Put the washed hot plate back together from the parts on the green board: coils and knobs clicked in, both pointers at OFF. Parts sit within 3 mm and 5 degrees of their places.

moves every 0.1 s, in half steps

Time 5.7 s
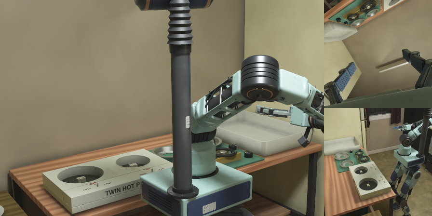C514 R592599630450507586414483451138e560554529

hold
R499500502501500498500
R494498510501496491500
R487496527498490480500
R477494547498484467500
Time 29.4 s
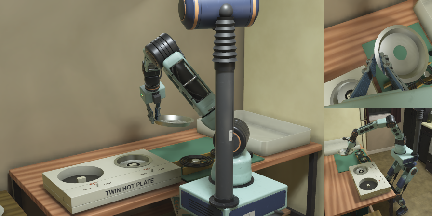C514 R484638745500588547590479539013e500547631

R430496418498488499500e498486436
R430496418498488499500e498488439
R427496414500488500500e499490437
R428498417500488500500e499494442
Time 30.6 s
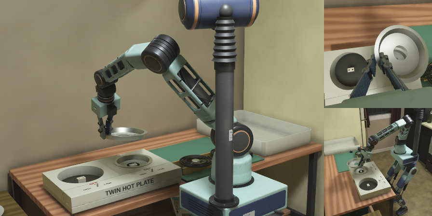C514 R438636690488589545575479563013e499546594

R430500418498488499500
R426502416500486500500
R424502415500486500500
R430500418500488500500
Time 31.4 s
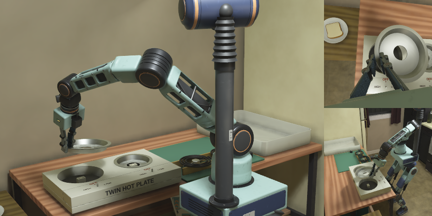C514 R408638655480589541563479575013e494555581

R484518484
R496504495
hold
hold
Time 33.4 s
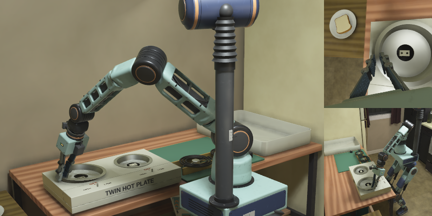C514 R404664652464590523564506577016e490554594

hold
R500500500500500500500
hold
hold
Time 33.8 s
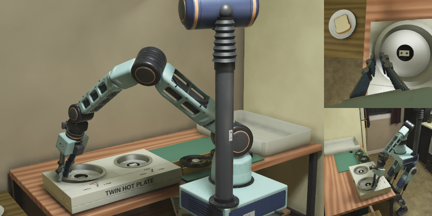C514 R404664652465590524564504577016e490554593

hold
R500500500497500501515
R500502500
hold
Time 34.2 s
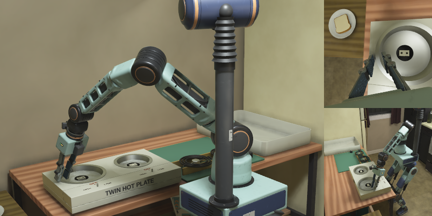C514 R404664652465591523564505577031e490554593

R500500500499500502500
hold
hold
R500496500499500502500
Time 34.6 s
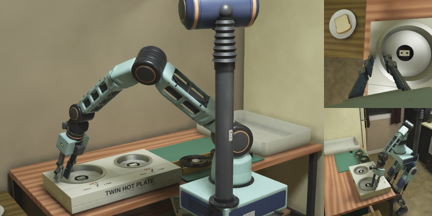C514 R404664652464590523564506577031e490554594

R505476503495500504500
R517456507497500501500
R545454522502502497500
R572468532503502495508
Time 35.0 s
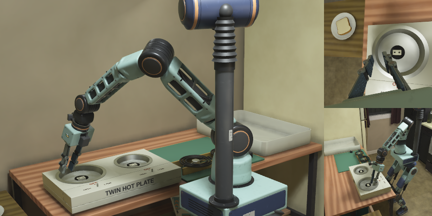C514 R411656655464591523564506576031e496549595

R588480544502504497500
R595488548
R598494547499504497500e548464525
R595496548500504496500
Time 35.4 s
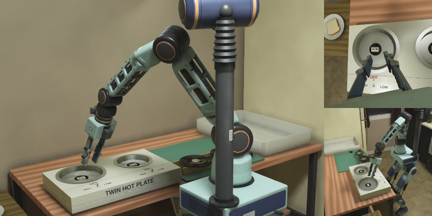C514 R431653665466591524566505575039e507539600

R594498545500504496500
R594498545499504497500
R596498546499504497500
R595498548500504496500
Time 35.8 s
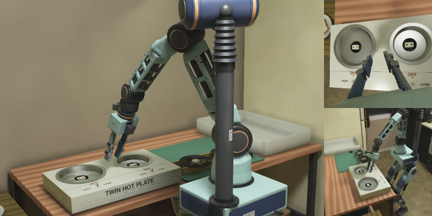C514 R452653675468592525568504573039e519533607

R596500546500504496500
R595504548499504497500
R593504547499504497500
R596506546500504496500e535492520
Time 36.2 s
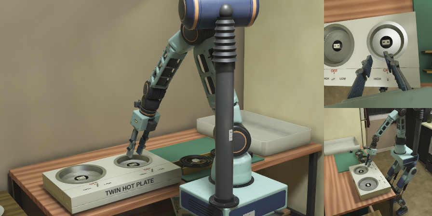C514 R472653685470592525570503572039e529529614

R596508546500504496500e528494519
R594508545499504497500e523496520
R595510548499504497500
R594512545499504497500
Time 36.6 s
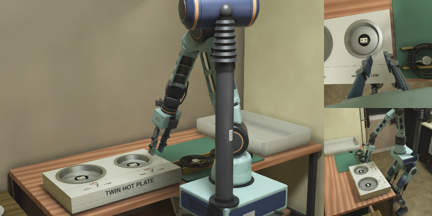C514 R493655695472593525572502570039e535528618

R593512547500504496500
R595512548500504496500
R593514547500504496500
R596516546
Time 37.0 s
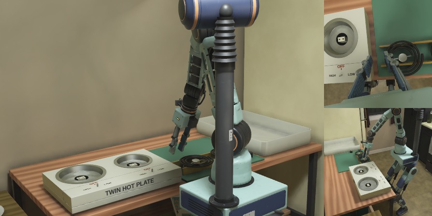C514 R513657705475593526574501568039e536529625

R591516546501504498500
R587520541499504497500
R565526531e480518546
R543530522501502498500
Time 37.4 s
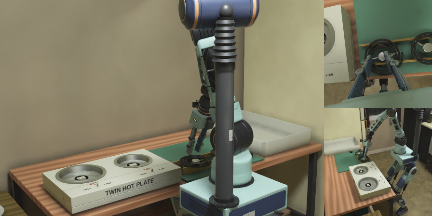C514 R530662713476594526575501566039e534532635

R520520509
R506506501
hold
hold
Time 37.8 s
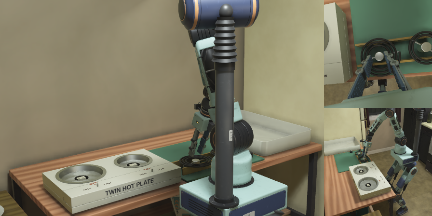C514 R531664714476593526575501566039e533533638

R499514502
R500528500
R500530500
R502524501
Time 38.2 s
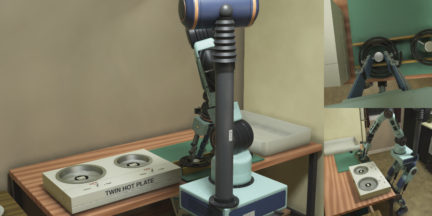C514 R531669714476594526575500566039e532535642

R500520500
R500518500
R500510500
hold
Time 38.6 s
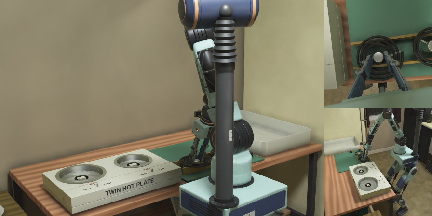C514 R531672714476594526575500566039e531536645

hold
R500502500500500500490
R500500500500500500490
R500502500498500499490
R498500499500500500490
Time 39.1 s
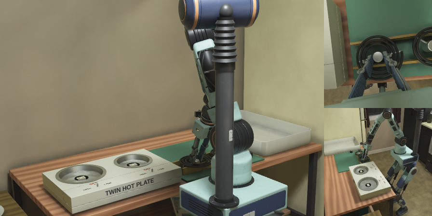C514 R531672714477594526575500566033e531536645

R498500499500500500490
R500500500500500500490
hold
hold
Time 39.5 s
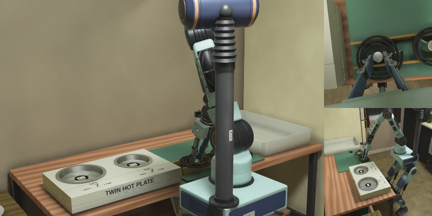C514 R531672714477594526575500566032e531536645

R500472500
R496440500
R479416492500502500500
R458414480
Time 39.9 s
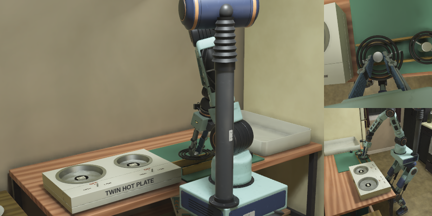C514 R529661713477594526576500565032e534532635

R434430474502502501500
R416452465502504501500e524482438
R403470460e513490454
R399480458499502502500e506496469
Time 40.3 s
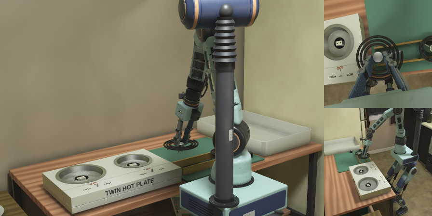C514 R512650706478594527577499564032e539528621

R401492459e493500480
R401502459501502503500e475504483
R398508457499504502500e461508484
R399506458
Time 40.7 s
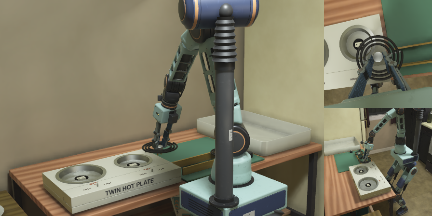C514 R491651697479594528578500562032e534528616

R398504460500502500500
R401500459502502501500
R401498459501502503500
R399498458501502503500
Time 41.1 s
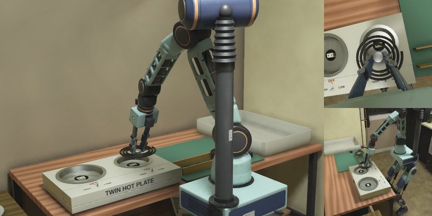C514 R469651688479594528580499560032e522532611

R399498458499502502500e440526461
R399498458499502502500e440530461
R399496458501502503500
R399498458502502501500
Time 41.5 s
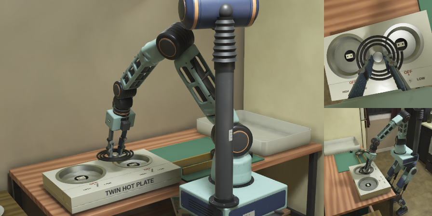C514 R447651679479594528581500559032e509538602

R399498458500502500500
R401500459500502500500
R406506462501502503500
R414514464501502503500
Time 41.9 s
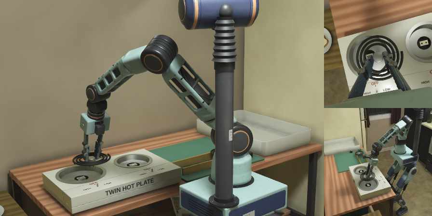C514 R426652670481594529582499557032e497547596

R446528478501502503500
R475536490
R496524500
R502506501
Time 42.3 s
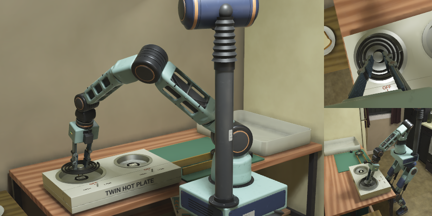C514 R418659667480593529583500556032e491553595

hold
hold
R502504501
R501510498500502500500e492510493
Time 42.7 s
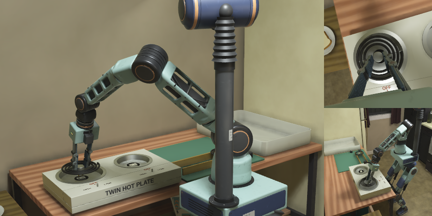C514 R418659667480593529583500556032e491553595

R501512498
R501510498
R500508500
R500508500
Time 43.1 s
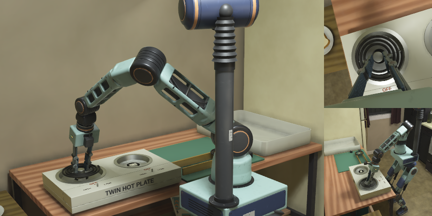C514 R418662667480594529583500556032e489555595

hold
hold
hold
R500506500
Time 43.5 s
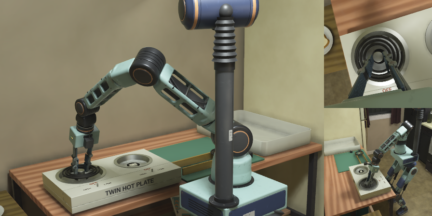C514 R418663667480594529583500556032e489555595

R500514500
R500518500
R501526498
R501534498
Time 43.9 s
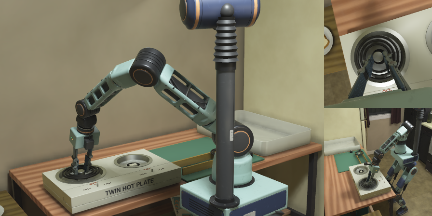C514 R418664667479593531583500556032e489556595

R501540498
R501546498
R501550498
hold
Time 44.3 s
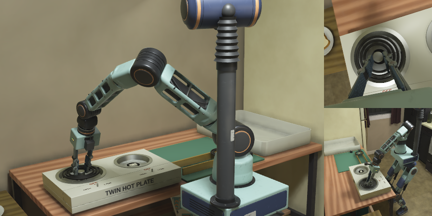C514 R418664667478592531583501556032e489556594

hold
R500534500
R500520500
R500508500
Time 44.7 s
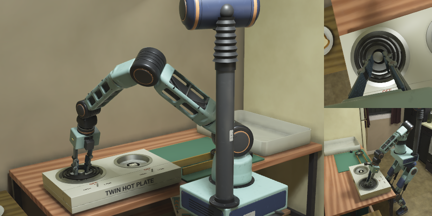C514 R418664667479593530583501556032e489555595

R500496500
R500494500
hold
hold
R500496500501500498510
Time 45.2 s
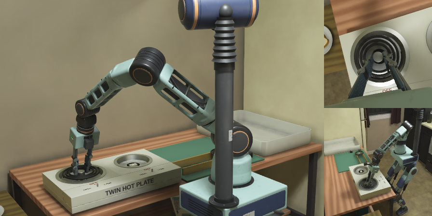C514 R418664667480594529583501556032e489555596

R500496500501500498507
hold
R501502498
R501502498500500500500
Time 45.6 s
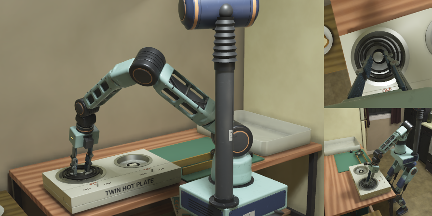C514 R418663667480594529583500556039e489555595

hold
hold
hold
R507474504
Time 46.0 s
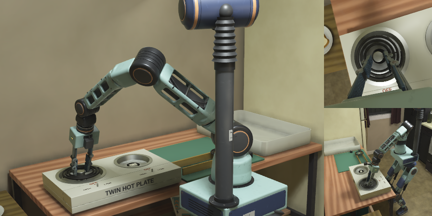C514 R418663667480594529583500556039e489555595

R520450509500502500500
R551450524500508500500
R581468540500512500500e537464503
R595484548500512500500
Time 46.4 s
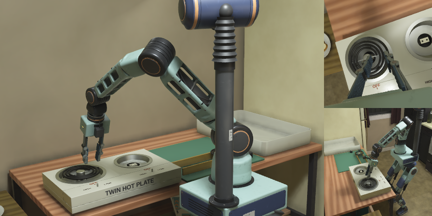C514 R431654673482593531586500551039e496548596

R598492550500512500500
R598496550500514500500
R597498549499514497500
R600496551499514497500
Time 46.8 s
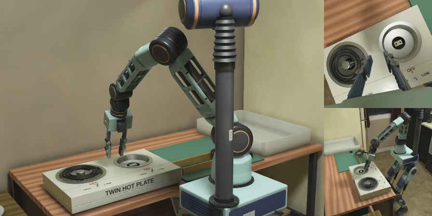C514 R452653684485594532591500542039e505541600

R598498550501514498500e532480521
R599498548501514498500e530484520
R599498548501512498500e527484525
R597500549500512500500
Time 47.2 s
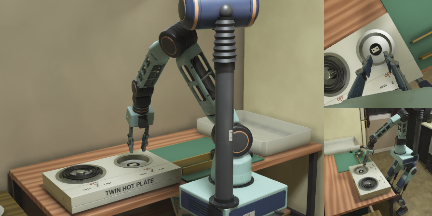C514 R474652695488593534594500533039e512536606

R600502551500514500500
R600504551499514497500
R600504551501514498500
R598504550501514498500
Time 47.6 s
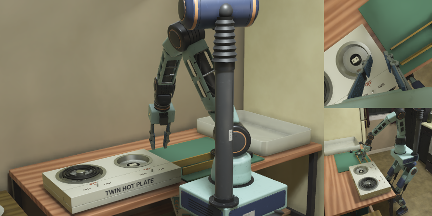C514 R495653706491593534597500524039e519533614

R598506547500514500500
R597508549500514500500
R600510551501514498500e508504542
R598510550501512498500e505506544
